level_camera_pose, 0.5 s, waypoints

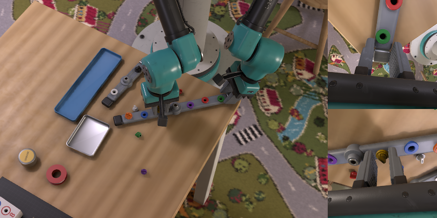R 15 1265 736, 0 100 0, -97 0 -25, 22. L 218 1279 785, -39 92 -10, -25 0 97, 27. Camera 1301, 2 87 50, 100 -2 0
R504816434500600500403500475022 L554820446461592490475500597027

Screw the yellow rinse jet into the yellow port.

R504816434500600500403500475000 L555820446461591489474500597000
